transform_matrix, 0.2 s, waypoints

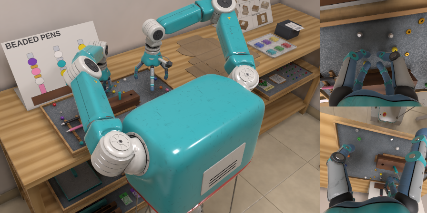R 389 -132 186, 3 -2 -100, 60 80 0, 107, tips 0 -60 124, 96 0 108, 0 60 123, -96 0 108. L 572 -2 64, 3 -3 -100, 56 -82 4, 24, tips 0 19 123, 19 0 123, 0 -18 123, -19 0 123. Base. Camera -418 564 930, 56 -52 -65, -65 -76 6
right matrix: -0.798 0.602 0.031 0.389 0.602 0.799 -0.020 -0.132 -0.037 0.003 -0.999 0.186; gripper: 0.107; thumb: 0.000 -0.060 0.124; index: 0.096 0.000 0.108; middle: 0.000 0.060 0.123; ring: -0.096 0.000 0.108
left matrix: 0.825 0.565 0.029 0.572 0.566 -0.824 -0.031 -0.002 0.006 0.042 -0.999 0.064; gripper: 0.024; thumb: 0.000 0.019 0.123; index: 0.019 0.000 0.123; middle: 0.000 -0.018 0.123; ring: -0.019 0.000 0.123
base: 0.000 0.000 0.000

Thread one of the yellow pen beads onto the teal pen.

right matrix: -0.890 0.456 0.015 0.373 0.456 0.890 -0.013 -0.158 -0.019 -0.005 -1.000 0.148; gripper: 0.081; thumb: 0.000 -0.050 0.123; index: 0.096 0.000 0.109; middle: 0.000 0.042 0.122; ring: -0.095 0.000 0.109
left matrix: 0.824 0.562 0.070 0.564 0.566 -0.822 -0.059 -0.057 0.024 0.088 -0.996 0.062; gripper: 0.023; index: 0.018 0.000 0.123; ring: -0.018 0.000 0.123
